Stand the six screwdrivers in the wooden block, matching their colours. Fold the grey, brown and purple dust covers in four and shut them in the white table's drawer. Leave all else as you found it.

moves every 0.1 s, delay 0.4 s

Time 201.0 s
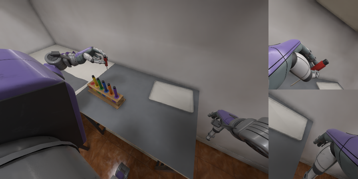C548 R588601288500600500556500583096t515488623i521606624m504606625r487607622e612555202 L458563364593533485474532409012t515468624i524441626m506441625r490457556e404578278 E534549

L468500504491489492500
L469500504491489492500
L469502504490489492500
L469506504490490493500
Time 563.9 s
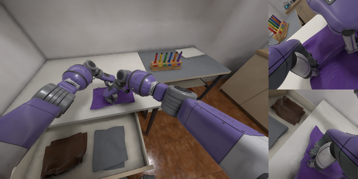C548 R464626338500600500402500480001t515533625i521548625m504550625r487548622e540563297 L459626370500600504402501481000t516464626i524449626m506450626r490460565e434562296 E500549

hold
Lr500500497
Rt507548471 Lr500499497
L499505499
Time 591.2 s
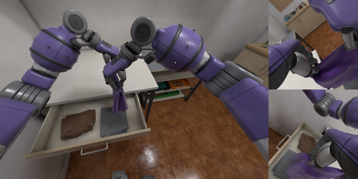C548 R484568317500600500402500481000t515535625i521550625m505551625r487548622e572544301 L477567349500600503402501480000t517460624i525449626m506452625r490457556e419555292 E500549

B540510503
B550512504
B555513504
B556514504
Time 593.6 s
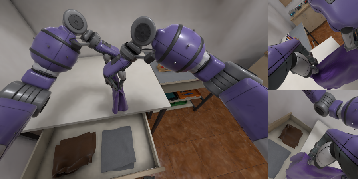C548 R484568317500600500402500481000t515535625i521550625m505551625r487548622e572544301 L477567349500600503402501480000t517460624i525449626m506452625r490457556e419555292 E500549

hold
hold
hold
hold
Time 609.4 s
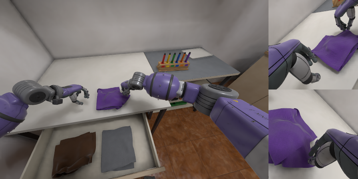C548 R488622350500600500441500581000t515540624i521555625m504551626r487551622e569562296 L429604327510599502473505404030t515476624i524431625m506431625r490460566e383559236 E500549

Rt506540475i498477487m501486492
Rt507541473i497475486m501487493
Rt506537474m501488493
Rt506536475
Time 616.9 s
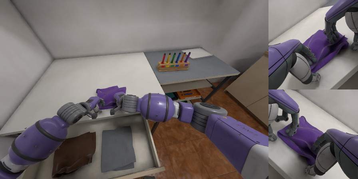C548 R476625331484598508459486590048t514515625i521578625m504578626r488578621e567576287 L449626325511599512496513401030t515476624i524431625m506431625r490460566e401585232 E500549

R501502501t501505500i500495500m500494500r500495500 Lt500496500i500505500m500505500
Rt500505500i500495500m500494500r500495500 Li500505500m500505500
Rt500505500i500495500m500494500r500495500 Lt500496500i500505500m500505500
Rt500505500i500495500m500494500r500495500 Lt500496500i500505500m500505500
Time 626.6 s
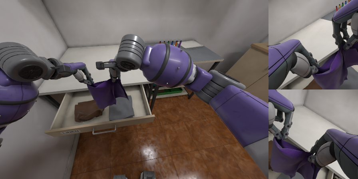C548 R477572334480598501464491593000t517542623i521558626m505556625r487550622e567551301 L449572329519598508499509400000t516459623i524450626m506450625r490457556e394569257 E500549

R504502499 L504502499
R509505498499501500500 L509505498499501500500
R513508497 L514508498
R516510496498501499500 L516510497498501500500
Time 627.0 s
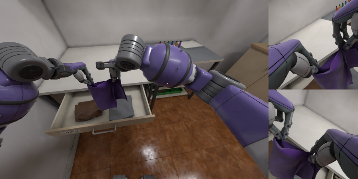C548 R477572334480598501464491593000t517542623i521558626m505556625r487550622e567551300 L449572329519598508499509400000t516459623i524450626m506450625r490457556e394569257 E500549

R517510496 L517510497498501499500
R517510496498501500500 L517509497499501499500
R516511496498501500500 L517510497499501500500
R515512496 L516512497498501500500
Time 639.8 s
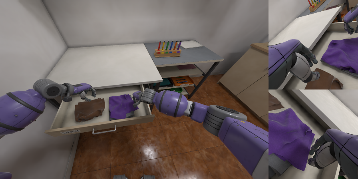C548 R506645345499600500456500590003t515538624i521559625m504553625r488553622e577577282 L435612336509600502457506410022t515472624i524435626m506434625r490460566e388565246 E500549

Ri500496500
Rt501511496i499495498m500497498
Rt503527488i498487494m500492496
Rt502521491i499490495m500494497
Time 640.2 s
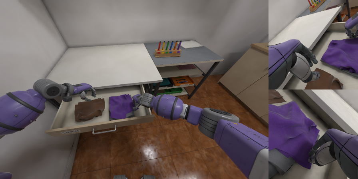C548 R505651345499600500456500590000t515542625i521555625m504551626r488551622e575578282 L435612336509600502457506410022t515472624i524435626m506434625r490460566e388565246 E500549

R501500500t501510497i500495498m500498499
R501501500t501501499i501499499m501500500
Rt500501499
R499501500t500501499
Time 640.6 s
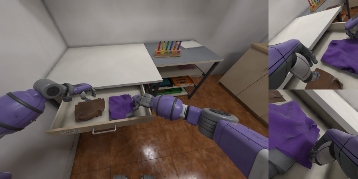C548 R505651345499600500456500590000t515546624i520554625m504549625r488551622e575578282 L435612336509600502457506410022t515472624i524435626m506434625r490460566e388565246 E500549

R499501497
R498501493
R498501491
R497501491
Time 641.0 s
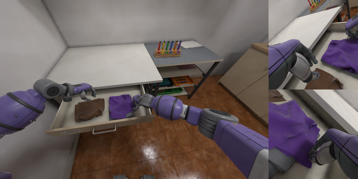C548 R506652345499600500456500590000t515544624i522555625m504550625r488551622e575578282 L435612336509600502457506410022t515472624i524435626m506434625r490460566e388565246 E500549

R497501491
R497501490
R497501490t500503499i499498500
R497501490t501512496i499493498m500495498r500496500
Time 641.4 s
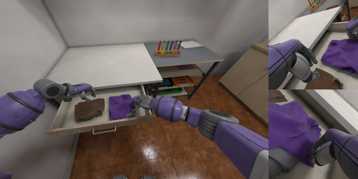C548 R505652342499600500456500590000t515544624i522554625m504550625r488551622e575580280 L435612336509600502457506410022t515472624i524435626m506434625r490460566e388565246 E500549

R498501493t504529486i498483493m500491496
Rt507541473i498475486m501486492
Rt507540473i498474486
hold
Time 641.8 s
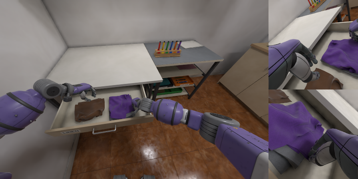C548 R503653338499600500456500590000t515544624i521555625m504550625r488551622e576581278 L435612336509600502457506410022t515472624i524435626m506434625r490460566e388565246 E500549

Rt507536475
hold
hold
hold
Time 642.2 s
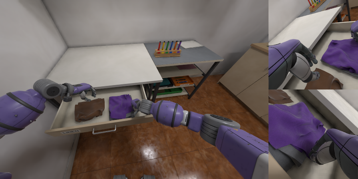C548 R503653336499600500456500590000t515551622i522554625m504548624r488547622e576581278 L435612336509600502457506410022t515472624i524435626m506434625r490460566e388565246 E500549

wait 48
R501497501
R502494502500501499500
R503493506
R503494509
R503497512
R503500513
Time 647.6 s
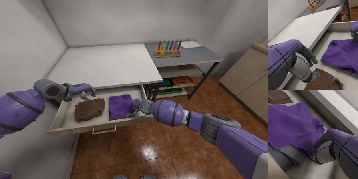C548 R503651337500600500457500590000t515551622i522554625m504547624r488547622e577581278 L435612336509600502457506410022t515472624i524435626m506434625r490460566e388565246 E500549

R501503510t505526484i497480490m501493495r500504500
R501507506t503519488i498485493m500495496
R500508502t502514491i498488495m500496498
R500506500t501510494i498491497m500497499
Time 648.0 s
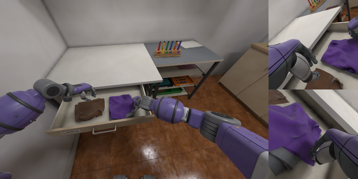C548 R505650342500600500457500590000t515551622i522554625m504547624r488547622e576579280 L435612336509600502457506410022t515472624i524435626m506434625r490460566e388565246 E500549

R500503500t500501498i499496499m501500500
Rt500496501i499499500m500500501r500496500
Rt501512494i498489495m501496498
Rt504529483i497480490m501491495
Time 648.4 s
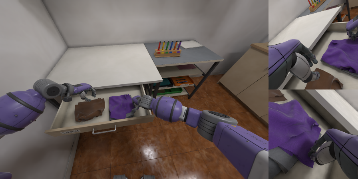C548 R505653343500600500457500590000t515550621i523554626m503548624r488551622e574580281 L435612336509600502457506410022t515472624i524435626m506434625r490460566e388565246 E500549

Rt506537475i497475486m501489493
Rt506535476
R500501500t507534477i499474486
R500502500t506534477i498473486m500488493
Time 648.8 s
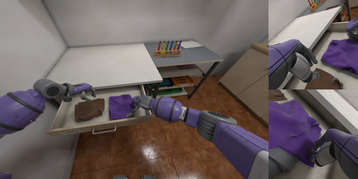C548 R505653343500600500457500590000t515549621i522554625m504547624r488547622e574580281 L435612336509600502457506410022t515472624i524435626m506434625r490460566e388565246 E500549

R499502500t506534477
R500503500
R500502499
R499502496
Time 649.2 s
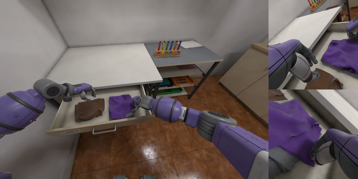C548 R505653343500600500457500590000t516552621i522555625m505547624r488547622e574580281 L435612336509600502457506410022t515472624i524435626m506434625r490460566e388565246 E500549

R499502493
R499502491
R498502491
R498502491
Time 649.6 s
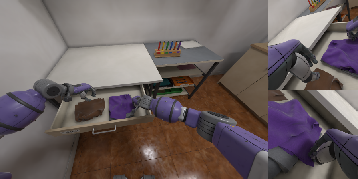C548 R504653343500600500457500590000t515553620i522554625m505547624r488547622e574580280 L435612336509600502457506410022t515472624i524435626m506434625r490460566e388565246 E500549

R498502491
R498502491
R499502492
R499502494
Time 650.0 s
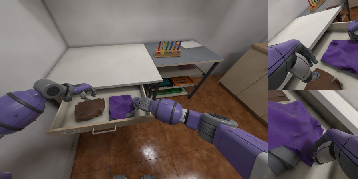C548 R504653340500600500457500590000t515554620i522555626m505547624r488547622e575581279 L435612336509600502457506410022t515472624i524435626m506434625r490460566e388565246 E500549

hold
hold
hold
hold
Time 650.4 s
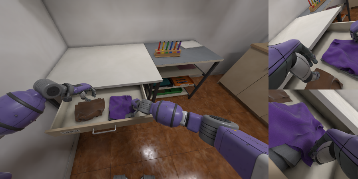C548 R503653337500600500457500590000t515554620i522555626m505547624r488547622e576582277 L435612336509600502457506410022t515472624i524435626m506434625r490460566e388565246 E500549

R500494500
R500488499
R500481500
R500478499500499500500
R496479498501493499500
R493483496502488499500t505525484i497478489m500492495r500504500
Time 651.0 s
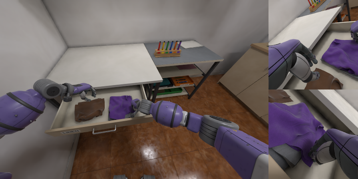C548 R503651337500600500457500590000t515554620i523555626m505547624r488547622e577582278 L435612336509600502457506410022t515472624i524435626m506434625r490460566e388565246 E500549

R491487495503485500500t503518488i498483492m500494496
R490488494503483500500t502510493i499488495m500497498
R490489494503483500500t501504497i498493498m500499500e505487509
R491488495503484500500t499491503i497505502m500502501
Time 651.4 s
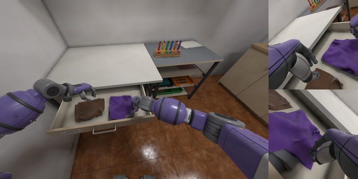C548 R502643336501600501451499587000t515554620i523555626m505547624r488547622e579578280 L435612336509600502457506410022t515472624i524435626m506434625r490460566e388565246 E500549

R491488494503484500500t499486506i499506503m500504502
R490489494503483500500t499487505m500504502
R489495493502484499500
R487499492501484498500t498488504i501504502
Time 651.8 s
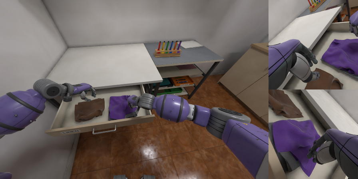C548 R498638334500600507431495572000t515559617i523548624m504546623r488551622e582573283 L435612336509600502457506410022t515472624i524435626m506434625r490460566e388565246 E500549

R486502492501484498500t498488504m499504502
R486503491502484499500i502504502
R486503491502484499500t497488503m499504502
R486502491502484498500i502504501
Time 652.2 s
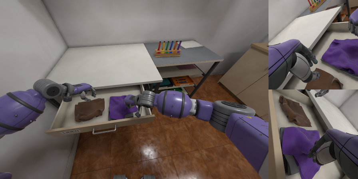C548 R493634331499599511415494553000t514557617i523550625m504546624r488551622e581569287 L435612336509600502457506410022t515472624i524435626m506434625r490460566e388565246 E500549

R487502492501485498500i501504501e488488512
R490502494500488499500t496489504e489489511
R492502496501491499500t496489504i501505501e492492507
R494501496501494500500i502505501
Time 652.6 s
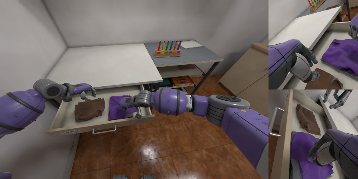C548 R487635327499599513405495530000t514555616i524551626m504545623r488551622e577565291 L435612336509600502457506410022t515472624i524435626m506434625r490460566e388565246 E500549

R498500498500497500500t496489505
hold
R500500500t495489505i502506501
hold
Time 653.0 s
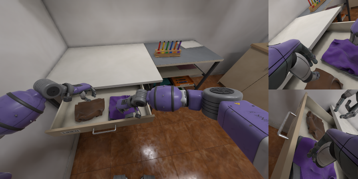C548 R483636324498599515401496513000t514554616i524550626m504545623r488551622e573562294 L435612336509600502457506410022t515472624i524435626m506434625r490460566e388565246 E500549

Ri502506501
Rt495488505i502506500
R499500499
Rm498505503
hold
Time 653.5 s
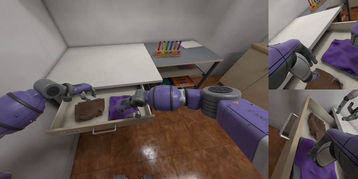C548 R482636324498599515401496512000t514554616i525550626m504545623r488551622e573562295 L435612336509600502457506410022t515472624i524435626m506434625r490460566e388565246 E500549

Ri499500500
Rt495492503i498499500
Ri497498500
R499502499500499500500t495491503i498499500m500505502r500501500
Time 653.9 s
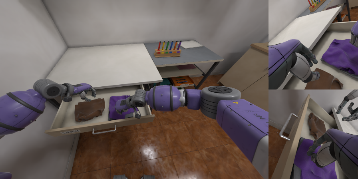C548 R482636324498599515401496512000t514550619i527556626m503546624r488551622e573562294 L435612336509600502457506410022t515472624i524435626m506434625r490460566e388565246 E500549

R497505499500498500500t495484504i498504500m499511502r500505500
R495509498500497499500t495476504i500511500m499516502r499510500
R493511498500496499500t496477502i500513500m499515501r499514500
R492513498500495499500t500487501i499509500m500510500
R492513497501495500500t502496500i498504500m501506499r501507500
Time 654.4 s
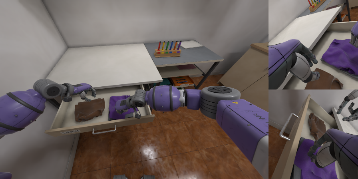C548 R481637324498599515401496511000t513544621i524556626m502551626r488553622e572562295 L435612336509600502457506410022t515472624i524435626m506434625r490460566e388565246 E500549

R494513498501496500500t503500500m502503499r501503500
R496514498t503502500
R498514499500499500500
R499512500t502501501
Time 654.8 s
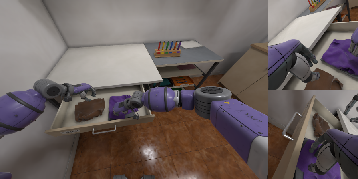C548 R478643323498599515400497504029t510523624i523568626m502566626r487566622e567564295 L435612336509600502457506410022t515472624i524435626m506434625r490460566e388565246 E500549

R500510500t501501501
R500508500t501501501i499500500
R500505500t501501500
hold
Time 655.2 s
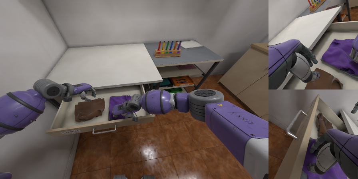C548 R477648322498599515400498501028t513524624i522568626m503568626r488568622e564566294 L435612336509600502457506410022t515472624i524435626m506434625r490460566e388565246 E500549

Ri500499500
Rt501501500m501501500
hold
hold
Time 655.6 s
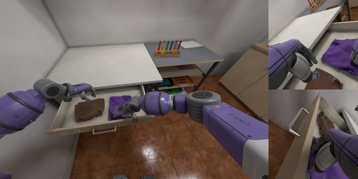C548 R477651322498599515400497501027t514526624i521568626m504567625r488568622e563568294 L435612336509600502457506410022t515472624i524435626m506434625r490460566e388565246 E500549

R500501500
hold
R500501500m500501500
R500501500
R500502500
hold
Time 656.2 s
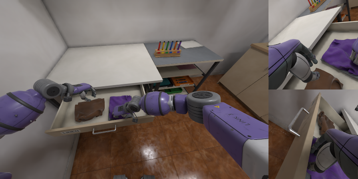C548 R477651322498599515400497501026t515527624i521567626m504567625r488568622e563568294 L435612336509600502457506410022t515472624i524435626m506434625r490460566e388565246 E500549

R500501500
R500501500m499501500
R500501500
R500501500
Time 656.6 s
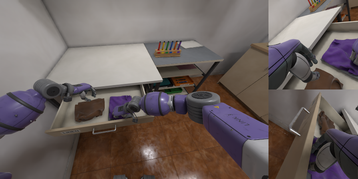C548 R477651322498599515400497501026t515527624i521567626m504567625r488568622e563568294 L435612336509600502457506410022t515472624i524435626m506434625r490460566e388565246 E500549

R500502500m500499500
hold
R500501500
R500501500
hold
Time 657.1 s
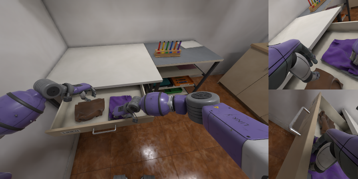C548 R477652322498599515400497501026t515527624i521567626m504568625r488568622e562568293 L435612336509600502457506410022t515472624i524435626m506434625r490460566e388565246 E500549

R500501500
R500502500
hold
R500500500
hold
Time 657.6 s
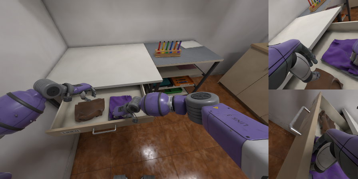C548 R477652322498599515400497501026t515527624i521567626m504567625r488568622e562569293 L435612336509600502457506410022t515472624i524435626m506434625r490460566e388565246 E500549

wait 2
Ri500501499
Rt501500500
Rt501501501i500498500m501499501r500498500
Rt500505500i500497500m500496500r500495500
Rm500495500
Rt500506500i500495500m500494500r500495500
Rt500505500m500495500r500495500
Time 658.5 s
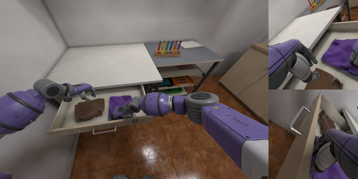C548 R477653322498599515400497501026t515526624i521567625m504567625r488567622e562569293 L435612336509600502457506410022t515472624i524435626m506434625r490460566e388565246 E500549

Rt500505500i500496500m500495500r500495500
Rt500506500i500495500m500494500r500495500
Rt500506500m500494500r500495500
Rt500506500i500495500m500494500r500495500
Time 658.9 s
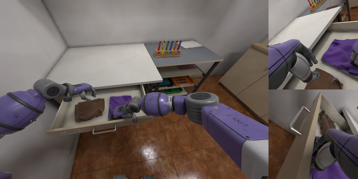C548 R477652322498599515400497501015t515532625i521562625m504561626r488561622e562569293 L435612336509600502457506410022t515472624i524435626m506434625r490460566e388565246 E500549

Rt500506500i500495500m500494500r500495500
Rt500507499i500495500m500494499r500495500
Rt500508499i500494500m500493499r500495500
Rt501505499i500493499m500493499r500495500
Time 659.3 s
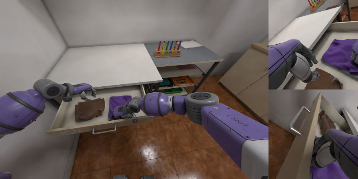C548 R477652322498599515400497501004t515538625i521558626m504555626r488555622e562569293 L435612336509600502457506410022t515472624i524435626m506434625r490460566e388565246 E500549

Rt501503499i500491498m500497499
Rt502512496i499492497m501495497
Rt502521493i498488496m501493496
Rt503529489i498485494m501491495
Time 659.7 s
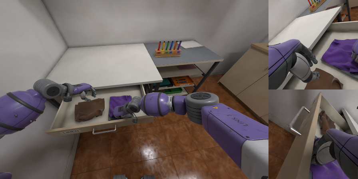C548 R477652322497599515400497501000t514538626i522555627m503552627r488549622e562569293 L435612336509600502457506410022t515472624i524435626m506434625r490460566e388565246 E500549

hold
hold
hold
R502498501
R504494502499501499500
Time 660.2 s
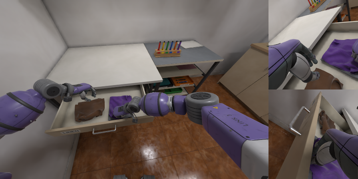C548 R477652322498599515400497501000t514539626i522553626m503552627r488547622e562569293 L435612336509600502457506410022t515472624i524435626m506434625r490460566e388565246 E500549

R505492503
R504492503
R504492502
R504492502
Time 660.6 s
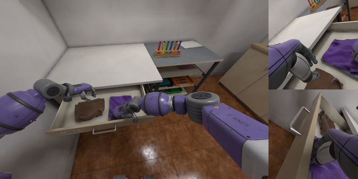C548 R478651323498599515400498502000t514540626i523552626m503552627r488547622e563568294 L435612336509600502457506410022t515472624i524435626m506434625r490460566e388565246 E500549

hold
hold
hold
R503500501
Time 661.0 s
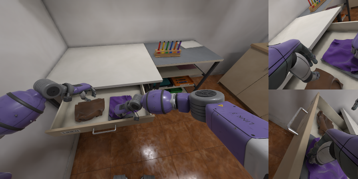C548 R480648324499599514400498502000t513540626i523552626m503552627r488547622e566566294 L435612336509600502457506410022t515472624i524435626m506434625r490460566e388565246 E500549

R506500502
R509500503
R510500504500500501500
R511500505
R511500505
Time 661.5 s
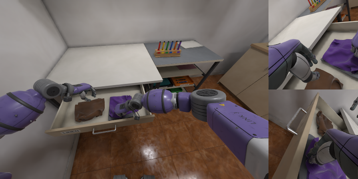C548 R481647324499599514400498502000t513540626i523552626m503552627r488547622e567565294 L435612336509600502457506410022t515472624i524435626m506434625r490460566e388565246 E500549

R511501504
R511502504
R510504504
R510504504
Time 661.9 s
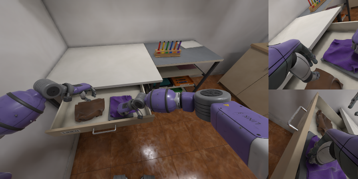C548 R485647326498599514400497502000t513540626i523552626m503552627r488547622e570565294 L435612336509600502457506410022t515472624i524435626m506434625r490460566e388565246 E500549

R509504503500499500500
R508504502
R506504501500500500500
R504503501
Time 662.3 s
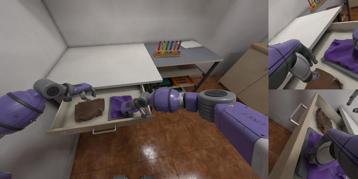C548 R490648328498599514400497502000t513540626i523552626m503552627r488547622e572565293 L435612336509600502457506410022t515472624i524435626m506434625r490460566e388565246 E500549

hold
hold
hold
R500500500
